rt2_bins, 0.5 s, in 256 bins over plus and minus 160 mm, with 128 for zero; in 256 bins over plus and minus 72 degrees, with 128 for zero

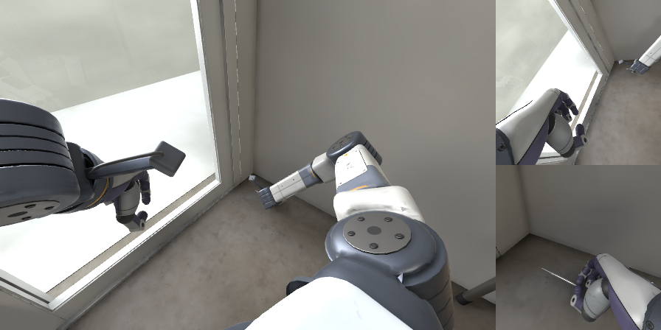R 466 -565 10, 34 0 -94, -1 -100 0, 0, tips 18 37 106, 19 52 107, 7 44 67, -10 41 60, -22 41 54. L 385 -90 460, 0 0 -100, -84 55 0, 10, tips 17 -30 106, 17 -65 108, 6 -44 74, -10 -40 66, -21 -39 60. Head -46 40. Camera 109 -61 745, 53 -55 -64, -72 -70 0

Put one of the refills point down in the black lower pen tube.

0 125 130 134 128 128 129 254 128 128 128 128 128 128 128 128 128 128 128 128 128 128 128 128 128 128 128 128 128 229 128 128 128 128 128 128 128 128 128 128 128 128 128 128 128 128 128
